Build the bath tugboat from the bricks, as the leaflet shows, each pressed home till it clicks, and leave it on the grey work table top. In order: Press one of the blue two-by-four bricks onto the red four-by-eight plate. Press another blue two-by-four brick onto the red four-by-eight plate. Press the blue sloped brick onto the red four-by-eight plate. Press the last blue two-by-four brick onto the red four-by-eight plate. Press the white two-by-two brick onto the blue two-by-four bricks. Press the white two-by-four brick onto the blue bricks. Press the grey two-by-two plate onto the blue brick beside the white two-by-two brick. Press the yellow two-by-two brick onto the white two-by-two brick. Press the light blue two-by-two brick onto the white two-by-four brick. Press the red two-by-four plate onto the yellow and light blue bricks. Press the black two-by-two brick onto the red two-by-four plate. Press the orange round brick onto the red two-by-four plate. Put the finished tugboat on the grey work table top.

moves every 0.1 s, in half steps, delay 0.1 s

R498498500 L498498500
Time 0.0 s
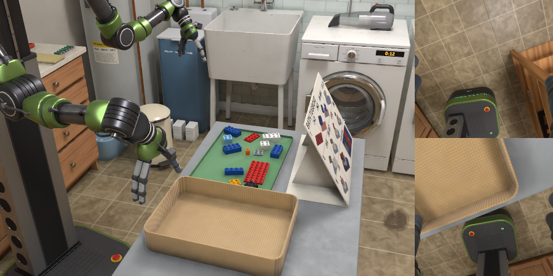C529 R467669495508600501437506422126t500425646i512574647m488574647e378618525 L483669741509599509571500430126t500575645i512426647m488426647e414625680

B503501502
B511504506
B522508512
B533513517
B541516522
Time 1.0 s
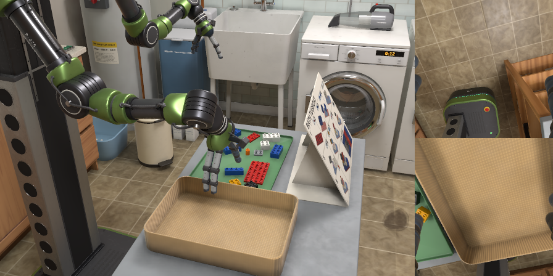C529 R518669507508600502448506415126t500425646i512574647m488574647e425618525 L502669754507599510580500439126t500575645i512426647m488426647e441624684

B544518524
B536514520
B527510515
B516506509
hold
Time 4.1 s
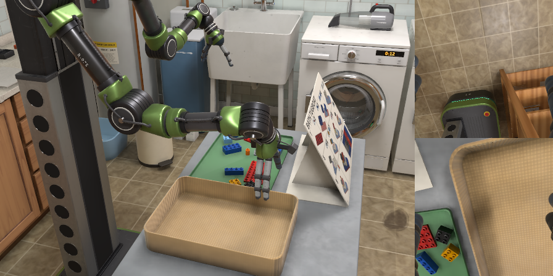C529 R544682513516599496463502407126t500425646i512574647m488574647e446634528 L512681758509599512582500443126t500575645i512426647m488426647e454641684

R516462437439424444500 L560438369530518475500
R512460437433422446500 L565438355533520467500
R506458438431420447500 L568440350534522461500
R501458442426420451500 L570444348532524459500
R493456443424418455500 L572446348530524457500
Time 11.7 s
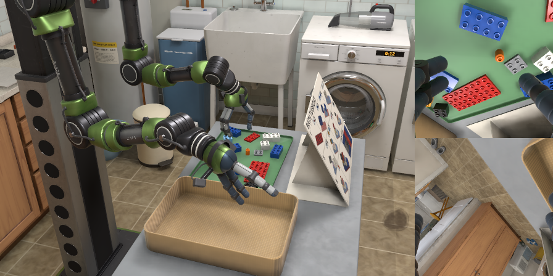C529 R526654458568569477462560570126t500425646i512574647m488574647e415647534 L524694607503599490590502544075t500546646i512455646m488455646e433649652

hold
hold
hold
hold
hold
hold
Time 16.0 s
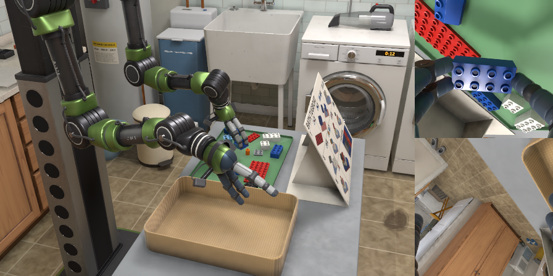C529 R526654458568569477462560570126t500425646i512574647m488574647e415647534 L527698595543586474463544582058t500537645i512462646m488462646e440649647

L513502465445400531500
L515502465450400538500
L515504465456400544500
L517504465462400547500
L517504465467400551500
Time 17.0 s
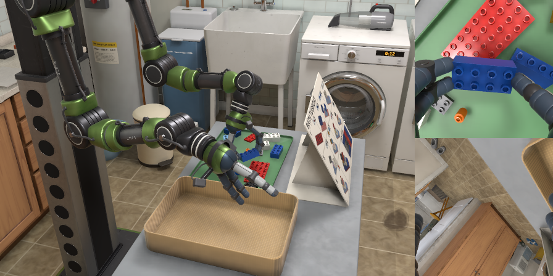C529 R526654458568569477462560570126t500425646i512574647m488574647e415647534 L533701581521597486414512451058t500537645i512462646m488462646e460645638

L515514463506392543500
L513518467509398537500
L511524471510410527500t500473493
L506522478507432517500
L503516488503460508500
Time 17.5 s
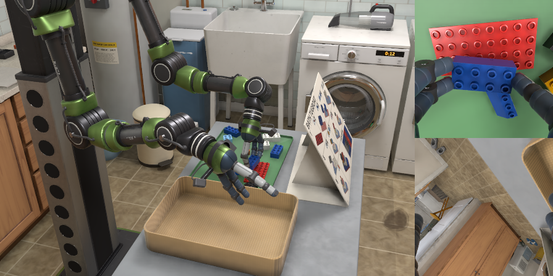C529 R526654458568569477462560570126t500425646i512574647m488574647e415647534 L536705575501600500461500408058t500537645i512462646m488462646e466642633

hold
hold
hold
hold
L498506502500500498500
L498512504502500498500
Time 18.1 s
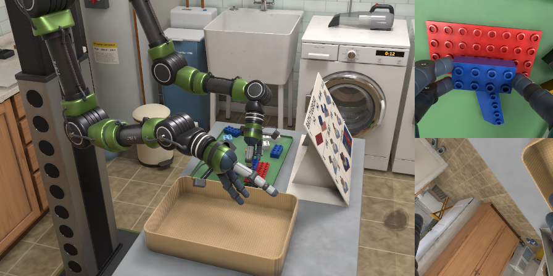C529 R526654458568569477462560570126t500425646i512574647m488574647e415647534 L536707574500600500469500405058t500537645i512462646m488462646e466642633

L498514504
L500514504502500498500
L500514502
L500516502
L498524502
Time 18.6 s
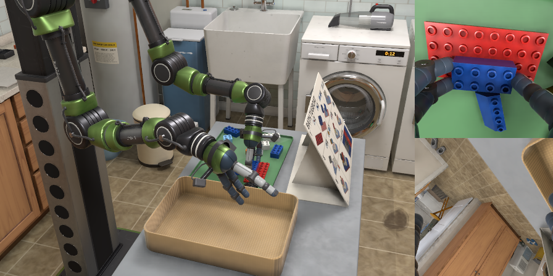C529 R526653458568569477462560570126t500425646i512574647m488574647e415647534 L536709574501600501469501405058t500537645i512462646m488462646e466642633

L498532502
L498532502
hold
hold
hold
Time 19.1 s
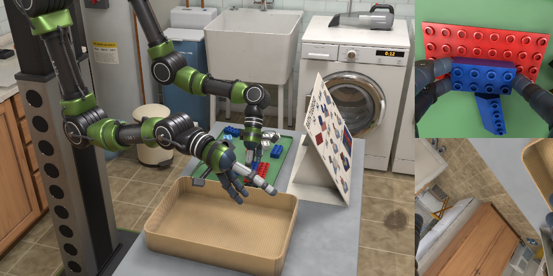C529 R526653459568569477462560570126t500425646i512574647m488574647e415647534 L536710574502600501469501405057t500536644i512462646m488462646e467642633

L498512504
L498498504
L498476504
L493454507
L471438533500494500500i500523496m500523496
L442438565500490500500
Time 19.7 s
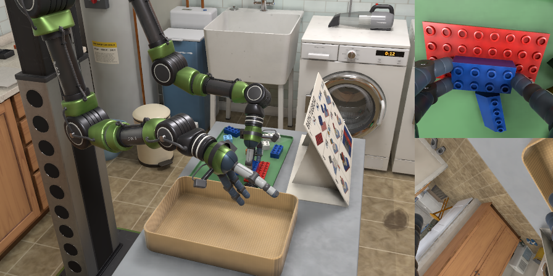C529 R527654458568570477462560570126t500425646i512574647m488574647e415647534 L536706574501600501469502405058t500536644i512462646m488462646e465643634

L410462602500484500500
L392490623500482500500
L390518626500480500500
L399538615500482500500
L430550580
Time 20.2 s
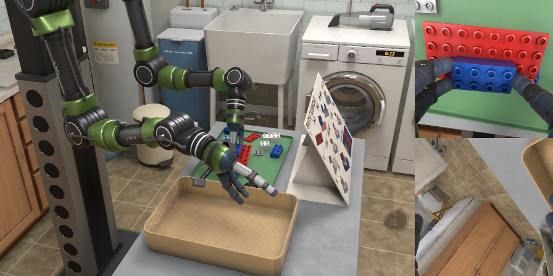C529 R526653459568569477462560570126t500425646i512574647m488574647e415647534 L518702594501600501480501402058t500536644i512462646m488462646e440649649

L460556545
L484542517
L495526506502498502500
hold
hold
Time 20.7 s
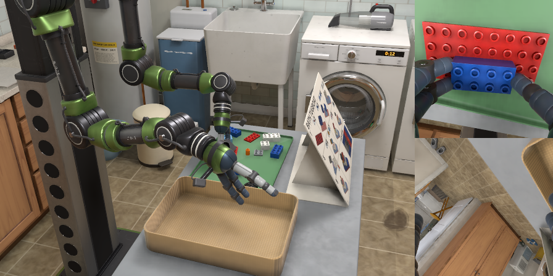C529 R526653458568569477462560570126t500425646i512574647m488574647e415647534 L512710602501600501484501401058t500536644i512462646m488462646e434649651

L498506502500500500500
hold
L500500502
hold
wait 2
L498498502
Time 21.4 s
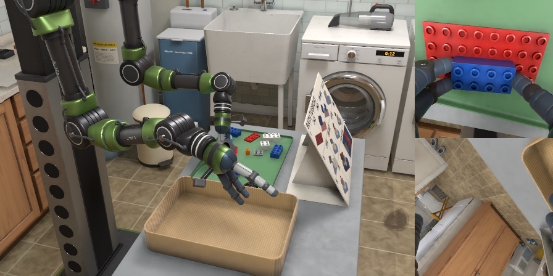C529 R526654458568569477462560570126t500425646i512574647m488574647e415647534 L512710602501600501484502401058t500536644i512462646m488462646e434649651

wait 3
L498500500t500481496i500517498m500517498
L498502502t500494500i500505500m500505500
L498506502t500501500i500499500m500499500
Lt500502500i500498500m500498500
Lt500503500i500497500m500497500
Lt500504500i500496500m500496500
hold
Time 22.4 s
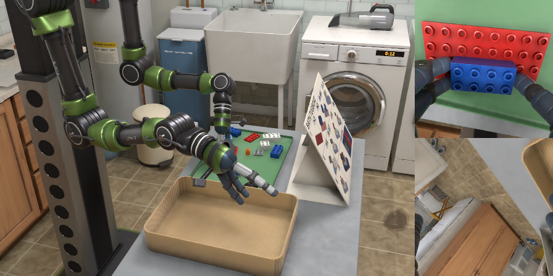C529 R526654458568569477462560570126t500425646i512574647m488574647e415647534 L512710602501600501484501401064t500539645i512459647m488459646e434649651

Li500498500m500498500
hold
Lm500499500
hold
Lm500498500
L498492502
L498470502
L501448508500494500500t500504500i500498500m500498500
L511440537500474500500m500499500
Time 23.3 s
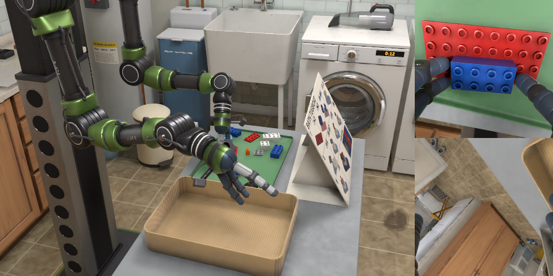C529 R526654458568569477462560570126t500425646i512574647m488574647e415647534 L512708602501600501484502401069t500542645i512457647m488456646e434649651

L519446574498450500500t500503501
L530460615498424500500t500502501
L537474642498404500500
L540488656500394500500
L540500654500394500500
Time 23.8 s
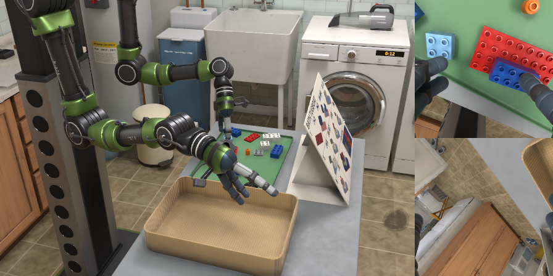C529 R526653458568569477462560570126t500425646i512574647m488574647e415647534 L517699620500600500526500403075t500547646i512455646m488455646e427648651

L536512636500408500500
L528518609500426498500
L516516570502454498500
L507510537502476498500
hold
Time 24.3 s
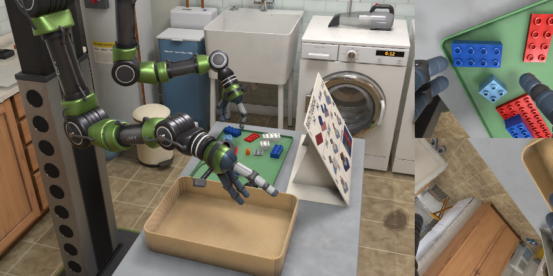C529 R526654458568569477462560570126t500425646i512574647m488574647e415647534 L523701643500600499572500431075t500547646i512455646m488455646e424648649

L500500504
hold
hold
L500506502
L498516502
L496530504
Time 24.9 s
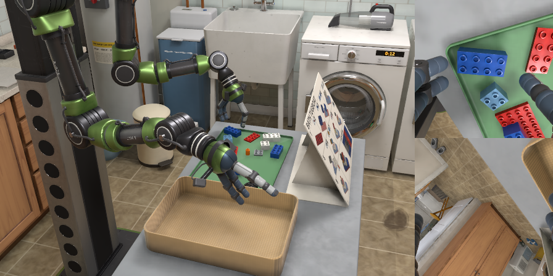C529 R526654458568569477462560570126t500425646i512574647m488574647e415647534 L523702644500600500573500432075t500547646i512455646m488455646e424648649

L496538504t500499500i500501500m500501500
L496540504t500495500i500505500m500505500
L498538502
L498528502t500495500i500505500m500505500
Lt500495500i500505500m500505500
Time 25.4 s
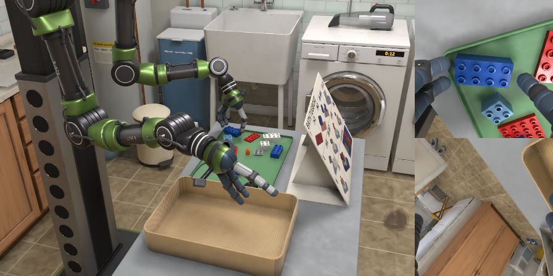C529 R526653458568569477462560570126t500425646i512574647m488574647e415647534 L523710644500600500573500432067t500543646i512459646m488459646e424648649

Lt500495500i500505500m500505500
Lt500495500i500505500m500505500
Lt500500499i500501500
Lt500493499i500505500m500505500
Lt500483496i500513498m500513498
Lt500473493i500521496m500521496
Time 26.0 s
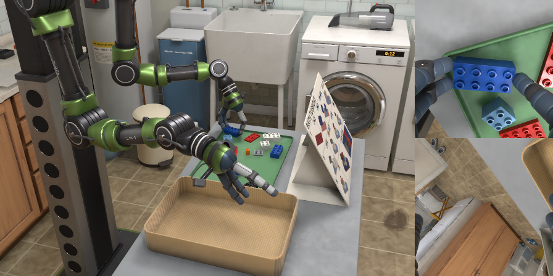C529 R526654458568569477462560570126t500425646i512574647m488574647e415647534 L523710644500600500573500432060t500537645i512461646m488461646e424648649

Lt500474493i500523496m500523496
Lt500474493i500525496m500524496
L500498500i500525495
L500482500
L500464496500502500500
L497442486500510500500
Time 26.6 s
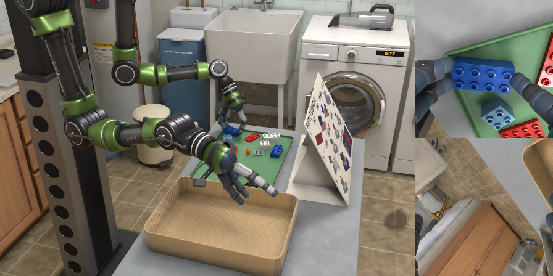C529 R526654458568569477462560570126t500425646i512574647m488574647e415647534 L523709644500600500573500432058t500536644i512462646m488462646e424648649

L495434467500522500500
L494444431500546500500
L494462395500568500500
L492480367500586500500
L491494353500594500500
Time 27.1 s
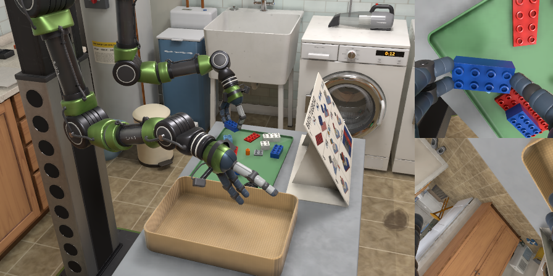C529 R526653459568569477462560570126t500425646i512574647m488574647e415647534 L522699630500600501548501412058t500536644i512462646m488462646e428648651

L492504351498596500500
L491510359498590502500
L491518383498576502500
L492520411498558502500
L495518447498536502500
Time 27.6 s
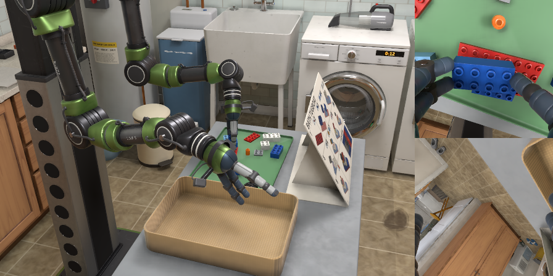C529 R526654458568569477462560570126t500425646i512574647m488574647e415647534 L521701604501600501492501400058t500536644i512462646m488462646e440649649

L496510474
hold
hold
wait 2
L500502502502500498500
L500504504
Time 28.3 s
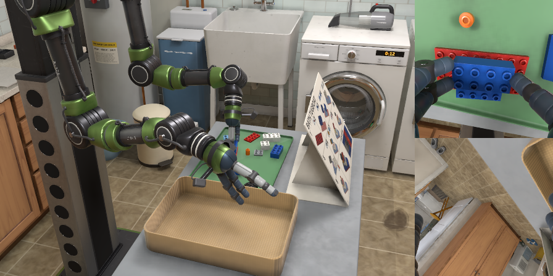C529 R526654458568569477462560570126t500425646i512574647m488574647e415647534 L521703600500600501484500401058t500536644i512462646m488462646e443648648

L498512504
L496520504502500500500
L496524502
L496524502
L496520502
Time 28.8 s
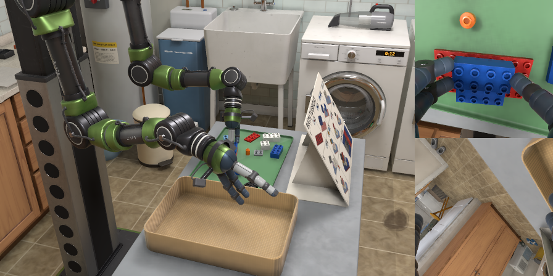C529 R526653458568569477462560570126t500425646i512574647m488574647e415647534 L521706601500600502485502401058t500536644i512462646m488462646e442648648

L496516502
L496516502
L498516500
L498524502
L498530502
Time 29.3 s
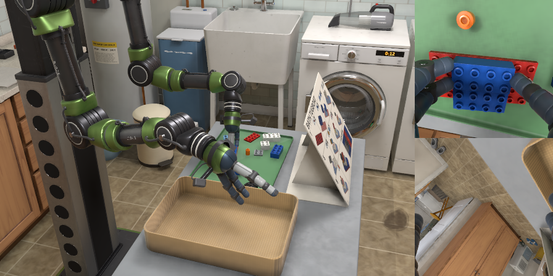C529 R526653459568569477462560570126t500425646i512574647m488574647e415647534 L520708601501600502485502401058t500536644i512462646m488461646e442648648

L498532502t500473493i500523496m500523496
hold
hold
hold
L498512504
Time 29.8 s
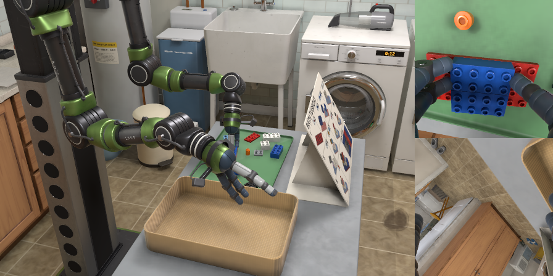C529 R526653458568569477462560570126t500425646i512574647m488574647e415647534 L520710601501600502485502401057t500535644i512461646m488461646e443648648

L498500504t500480496i500518498m500518498
L498498504t500493499i500506500m500506500
Lt500501500i500499500m500499500
Lt500502500i500498500m500498500
Lt500503500i500497500m500497500
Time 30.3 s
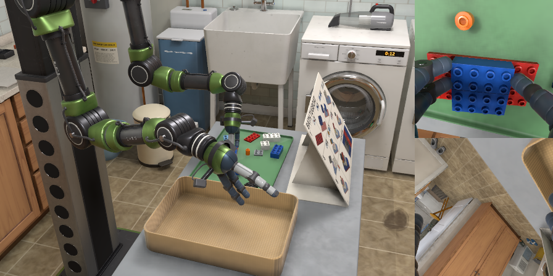C529 R527654458568569477462560570126t500425646i512574647m488574647e415647534 L521709601500600502484502401062t500537644i512459646m488459646e442649648

Lt500503500i500496500m500496500
Lt500503500
Lt500504500i500499500m500499500
Lt500504501m500501500
Li500501500
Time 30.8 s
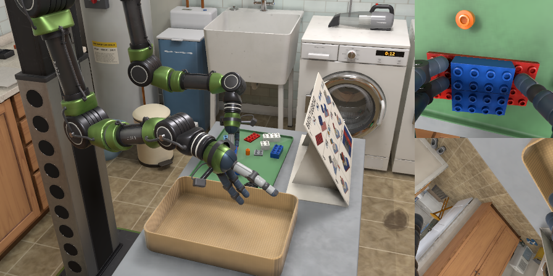C529 R526653458568569477462560570126t500425646i512574647m488574647e415647534 L520709601500600502484502401069t500542644i512456646m488456646e442649648

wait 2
L498494500
L498474500500502500500
L498454500500508498500t500502500i500498500m500498500
L498448496497530494500
L497456492495554489500
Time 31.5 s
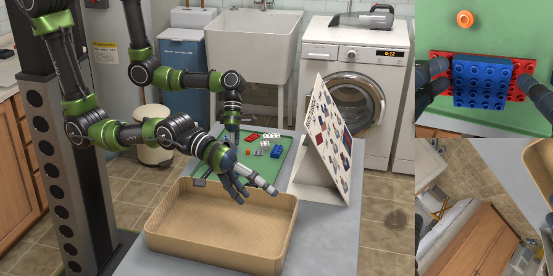C529 R526653458568569477462560570126t500425646i512574647m488574647e415647534 L520705601501600502482502402072t500545645i512456646m488456646e442648648

L497468486494580481500
L497476484494598473500
L496484482495608467500
L496488482497610464500
L496490480500610460500
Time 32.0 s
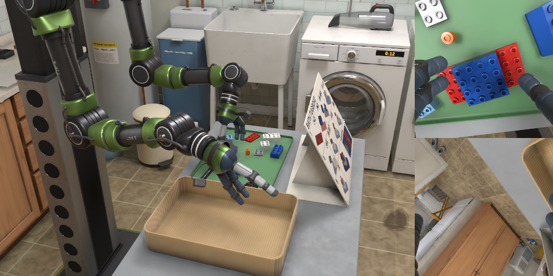C529 R526654458568569477462560570126t500425646i512574647m488574647e415647534 L520700598516599494431507428074t500546645i512455646m488455646e444648647

L496490480504608456500
L496492480510608455500
L494494479516608455500
L494496479522606454500
L496496480526606454500
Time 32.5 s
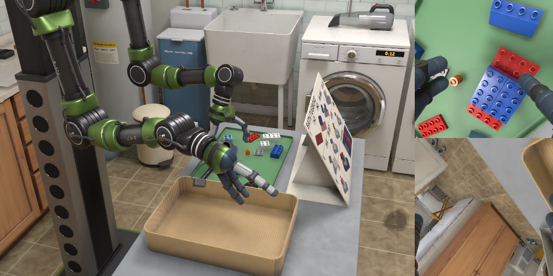C529 R526653458568569477462560570126t500425646i512574647m488574647e415647534 L520698593535591479406535494074t500546645i512455646m488455646e441649647

L496496480532604457500
L498496480536604459500
L498496478542602462500
L498498478545602464500
L498498478549602470500
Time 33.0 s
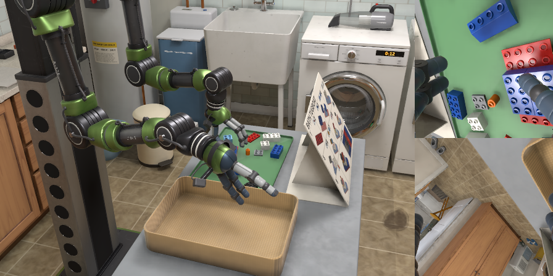C529 R526654458568569477462560570126t500425646i512574647m488574647e415647534 L520697588543585470441551563074t500546645i512455646m488455646e440649648

L498498478551604475500
L498498478554604481500
L500500478554604485500
L500500478553604491500
L500500478553604495500
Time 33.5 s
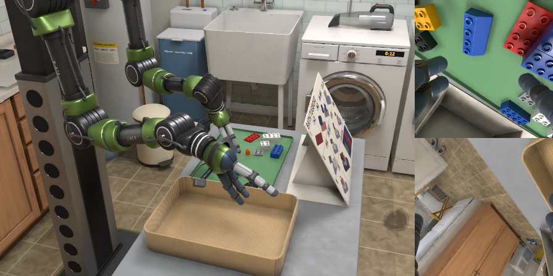C529 R526654458568569477462560570126t500425646i512574647m488574647e415647534 L520697584535589473508526596074t500546645i512455646m488455646e441648645

L500500478552606501500
L502502478550606505500
L502504478545608510500
L502504480541608512500
L502506480537610515500
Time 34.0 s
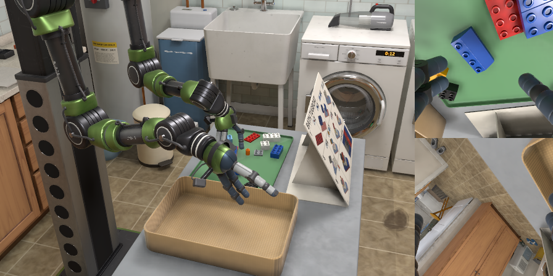C529 R526654458568569477462560570126t500425646i512574647m488574647e415647534 L520698579517598485573498569074t500546645i512455646m488455646e443648642

L502508480533610517500
L502514482525600514500
L501518486517584512500
L501514492509556507500
L500508496
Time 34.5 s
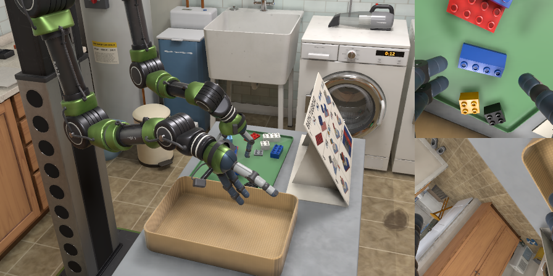C529 R526654458568569477462560570126t500425646i512574647m488574647e415647534 L520701575501600499600499506074t500546645i512455646m488455646e445648640

hold
hold
hold
hold
L498512504
L498526504
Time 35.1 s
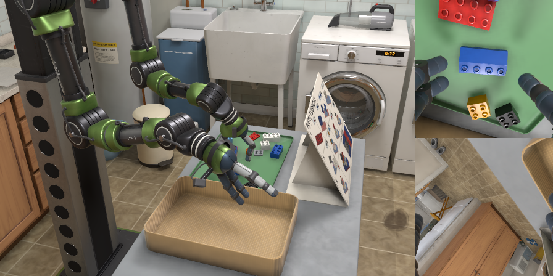C529 R526654458568569477462560570126t500425646i512574647m488574647e415647534 L521702575500600500600500498074t500546645i512455646m488455646e445648640

L497542506
L498548504t500495500i500505500m500504500
L498550504m500505500
L498544502t500495500i500505500m500505500
L500528502t500495500i500505500m500505500
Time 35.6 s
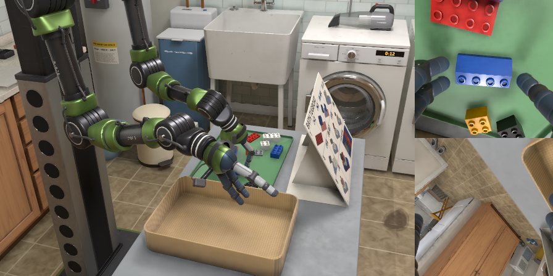C529 R526654458568569477462560570126t500425646i512574647m488574647e415647534 L520710575500600500600500498067t500542645i512458646m488458646e445648640

L500514502t500495500i500505500m500505500
Lt500495500i500505500m500505500
Lt500495500i500504500m500504500
Lt500485498i500512499m500512499
Lt500475494i500519497m500520497
Lt500472492i500522496m500522496
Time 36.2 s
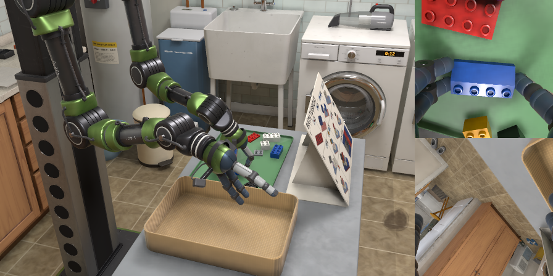C529 R526654458568569477462560570126t500425646i512574647m488574647e415647534 L520713575500600500600500498059t500537645i512462646m488462647e446648640

L498502502t500472492i500524495m500524495
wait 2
L498480502
L497456506
L498430524500502500500
L495420554500506500500
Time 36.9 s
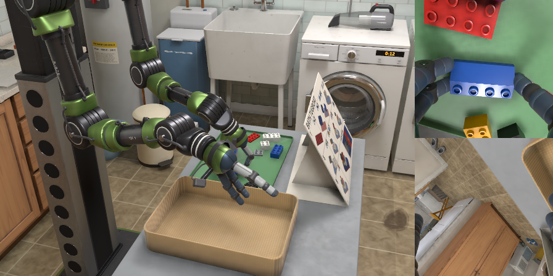C529 R526654458568569477462560570126t500425646i512574647m488574647e415647534 L520709576500600500600500498058t500536645i512462646m488462646e445648641

L493438598500510500500
L492466636500514500500
L490494658500516500500
L491510660500516500500
L491520638500514500500
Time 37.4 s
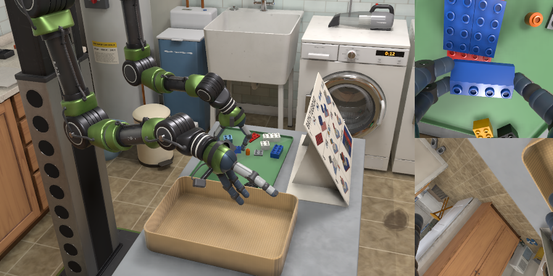C529 R526653458568569477462560570126t500425646i512574647m488574647e415647534 L519701597500600500600500490058t500536645i512462646m488462646e432649653

L492526606500510498500
L494520566
L497512534502504498500
hold
hold
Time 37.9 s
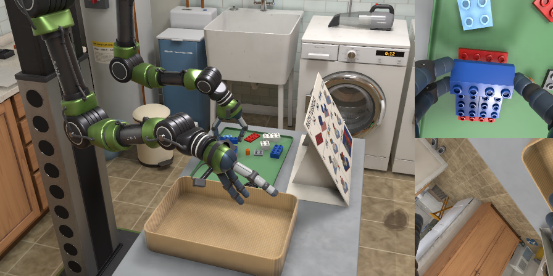C529 R526654458568569477462560570126t500425646i512574647m488574647e415647534 L519704614500600500599500484058t500536645i512462646m488462646e424648656

L498500502
hold
L498502502
L498504502502498500500
L498510502
L498518500
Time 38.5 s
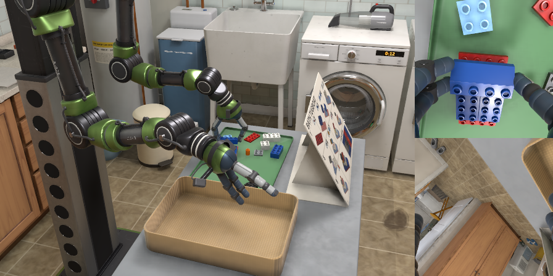C529 R526653458568569477462560570126t500425646i512574647m488574647e415647534 L518705615500600501599500485058t500536645i512462646m488462646e424648656

L498524500
L498524500
L498520498
L498518500
L498516500
